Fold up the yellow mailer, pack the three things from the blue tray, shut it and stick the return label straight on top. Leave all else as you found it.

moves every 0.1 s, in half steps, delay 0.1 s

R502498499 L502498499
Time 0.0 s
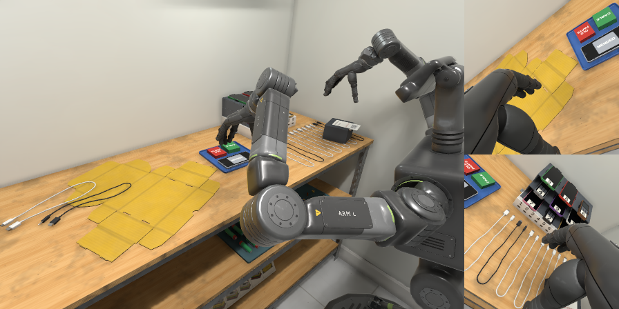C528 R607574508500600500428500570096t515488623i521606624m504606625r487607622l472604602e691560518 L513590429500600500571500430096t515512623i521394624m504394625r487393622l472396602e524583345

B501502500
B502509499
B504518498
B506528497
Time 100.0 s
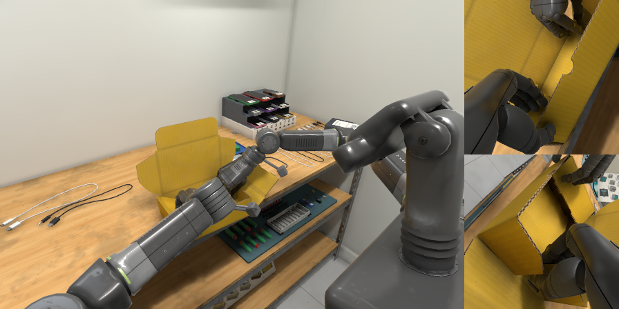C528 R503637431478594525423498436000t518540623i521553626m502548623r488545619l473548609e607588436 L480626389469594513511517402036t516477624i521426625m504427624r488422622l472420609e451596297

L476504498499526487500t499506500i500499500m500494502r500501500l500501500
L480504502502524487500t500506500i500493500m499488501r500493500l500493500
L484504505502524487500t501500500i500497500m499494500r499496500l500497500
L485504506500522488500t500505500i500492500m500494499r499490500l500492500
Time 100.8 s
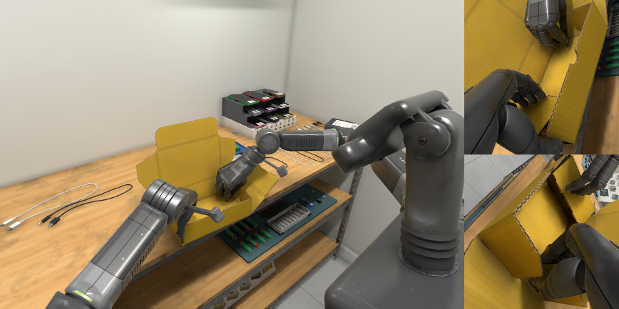C528 R503637431478594525423499436000t518540623i521553626m502548623r488545619l473548609e607588436 L476627390489597522481519404063t518494624i521416625m504415625r487412622l472414609e450600285

R505536497 L485504511503526489500t498471497i500512499m500505500l500504500
L488506511501530490500t500456490i499520497m501510499
L490504515502536492500t500454486i499519496m501511498r501506499
L494502517504540491500t501462488i500511497m500508498r501507499
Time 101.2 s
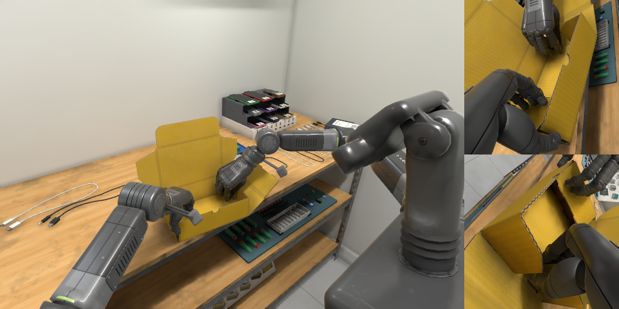C528 R503637431478594525423499436000t519540623i520553626m503547622r488544619l473548609e607588436 L473627391499597524466522409032t519473623i520432624m504421625r487418622l472418609e450602284

L494500517503540489500t499493498i500505499m500504500r500501500
L495500515503540489500t498518505i501495501m500495501r499496501
L496500516504540491500t497517506i501498501m500498501r499499501l500504500
L490504515502540492500t497515504i500497501m500497500l500503500e506512547
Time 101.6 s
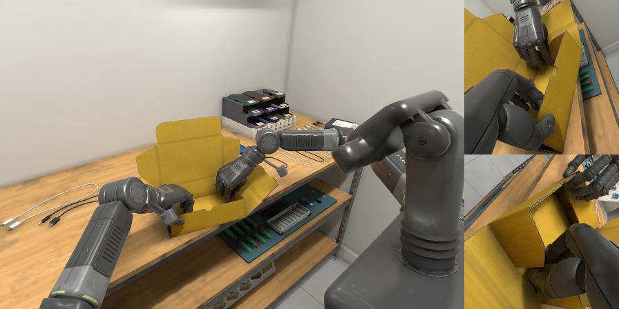C528 R503637431478594525423499436000t519540623i520553626m503546622r488544619l473548609e607588436 L473627394512596524445527421021t521465621i520435623m504424624r487420622l472418609e451606290

L489502513501540490500t497505502i500500501m500500501l500503500e509508552
L487502514501540490500t496503501i500499501m500499501r500499500l501500500e512506558
L487502514501534495500t491506502i500494502m500503501r501505500l500504500
L492508509497520502500t491504501i500496501m500501500r501506500
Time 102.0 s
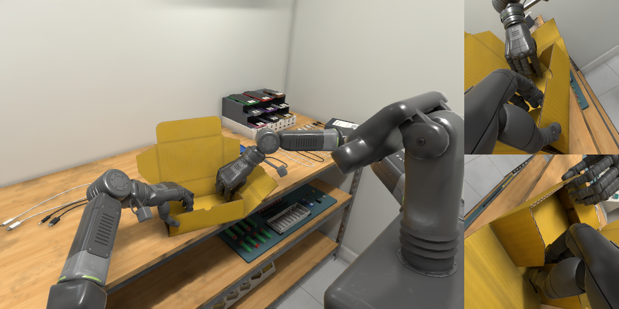C528 R503637431478594525423499436000t520540623i520553626m503546622r488544619l473548609e607588436 L472628396524595521429532437031t524474623i521433624m504423625r487421622l473422609e452608299

L494510506493508508500t492496499i500501500m500501500r501509500l500507500
L498510501489502513500r500504500
L497512499490502515500t494494499i500504500m500501500r500502499
L497512499488502516500r500502499
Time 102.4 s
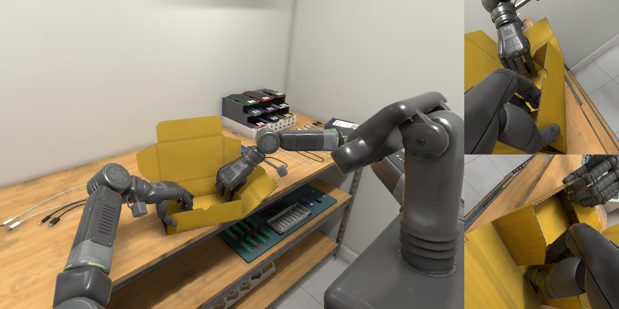C528 R503637431478594525423499436000t520540623i520553626m503546622r488544619l473548609e607588436 L471628396521596516424527440033t522475624i520430625m504424625r488427622l472428609e453607304

L497514499488502516500l500501500
L497514499487500514500t493497500i501504499m500501500r500501500l500502500
L497514499487500514500t493497500i501504499
L496512498487500514500
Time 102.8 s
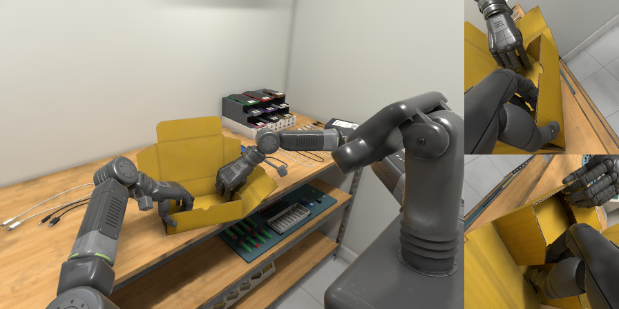C528 R503637431478594525423499436000t520540623i520553626m503546622r488544619l473548609e607588436 L470630396512599510422515439028t523471623i520431625m504425625r487426622l473430609e454604306

L496512498488502516500
L495510496490502515500
L494510497491502512500t493499500i501504500m500501500l500501500
L494510497493502508500
